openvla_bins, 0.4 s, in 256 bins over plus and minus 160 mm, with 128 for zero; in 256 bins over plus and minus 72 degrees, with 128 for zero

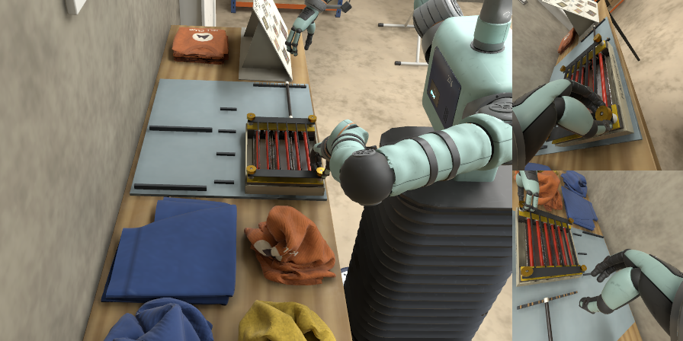R 127 -349 1437, -5 75 66, -76 40 -51, 37, tips 12 14 105, 20 64 105, 5 64 105. L 168 3 1301, -4 75 65, 42 61 -67, 20, tips 13 -25 104, 20 -58 105, 5 -57 104. Base. Camera 927, 5 -75 -66

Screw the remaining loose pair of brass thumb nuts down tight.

128 128 128 128 128 128 117 128 128 128 128 128 128 128 128 128 128 128 129 127 150 147 5 129 117 124 127 134 127 128 133 126 128 128 128
